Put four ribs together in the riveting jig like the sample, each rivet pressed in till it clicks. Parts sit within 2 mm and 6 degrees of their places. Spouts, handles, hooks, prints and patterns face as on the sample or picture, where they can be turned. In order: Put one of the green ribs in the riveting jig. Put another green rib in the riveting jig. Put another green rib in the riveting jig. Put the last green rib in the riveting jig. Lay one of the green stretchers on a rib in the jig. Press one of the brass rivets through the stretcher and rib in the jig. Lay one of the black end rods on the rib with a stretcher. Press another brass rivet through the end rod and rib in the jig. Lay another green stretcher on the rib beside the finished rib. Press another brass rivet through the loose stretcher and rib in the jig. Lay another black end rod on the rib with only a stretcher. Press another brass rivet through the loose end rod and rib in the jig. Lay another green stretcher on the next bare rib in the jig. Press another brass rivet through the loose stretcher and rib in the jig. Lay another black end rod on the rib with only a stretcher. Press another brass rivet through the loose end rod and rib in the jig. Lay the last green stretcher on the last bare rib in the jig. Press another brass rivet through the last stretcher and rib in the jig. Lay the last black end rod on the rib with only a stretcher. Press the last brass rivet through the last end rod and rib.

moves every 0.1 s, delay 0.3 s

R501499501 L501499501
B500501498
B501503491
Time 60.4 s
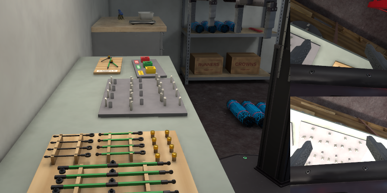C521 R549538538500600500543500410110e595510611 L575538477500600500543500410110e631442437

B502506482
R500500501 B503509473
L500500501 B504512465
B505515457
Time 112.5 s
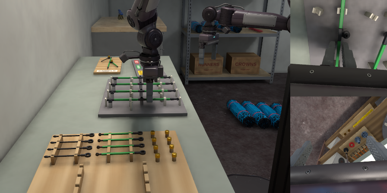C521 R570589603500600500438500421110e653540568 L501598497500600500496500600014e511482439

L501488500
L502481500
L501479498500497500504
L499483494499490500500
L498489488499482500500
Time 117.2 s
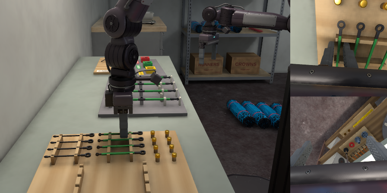C521 R570589603500600500438500421110e653540568 L483599435500600500508500400018e523465426

hold
hold
hold
hold
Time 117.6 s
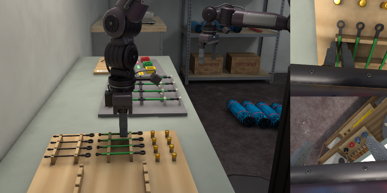C521 R570589603500600500438500421110e653540568 L483599434500600500508500400004e523465426

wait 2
L501494500
L501489500
L502482501
L502477504500501500500
L503480512500507500500
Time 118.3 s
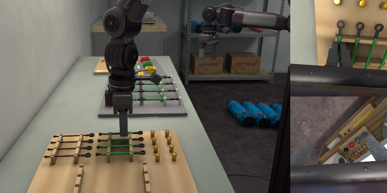C521 R570589603500600500438500421110e653540568 L483597434500600500508500400004e524464425

L505487524500514500500
L507494540500524500500
L508497553500532500500
L510499560500536500500
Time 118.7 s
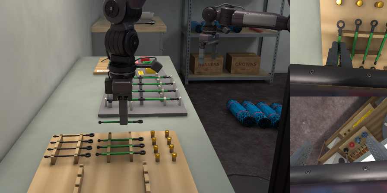C521 R570589603500600500438500421110e653540568 L484589438500600500500500400004e527460423

L510499562500537500500
L510500563500537500500
L510500563500537500500
L510499563500537500500
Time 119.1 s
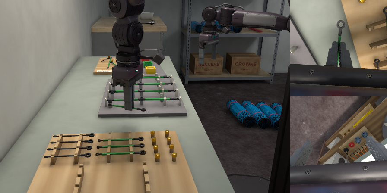C521 R570589603500600500438500422110e653540568 L487588462500600500453500412004e522465426

L510499563500537500500
L510499563500538500500e475527534
L510499562500538501500
L510499562500537501500
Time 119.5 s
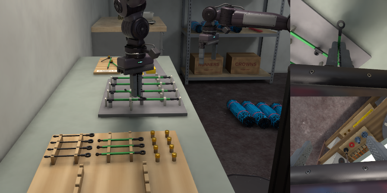C521 R570589603500600500438500421110e653540568 L491588490500600500412500452004e513477436

L511500562500537500500
L510499563500537500500
L510499563500537501500
L510499563500537501500e488510561
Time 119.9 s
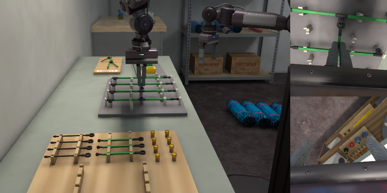C521 R570589603500600500438500421110e653540568 L495589518500600500400500508004e503488455

L510499562500537500500
L510500560500537500500
L510502556500534500500
L508505544500527500500
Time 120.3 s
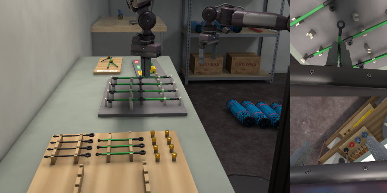C521 R570589603500600500438500421110e653540568 L498589546500600500421500561004e497493481

L505508530500519501500
L503510515501510501500
L502510505501503500500
L501507499
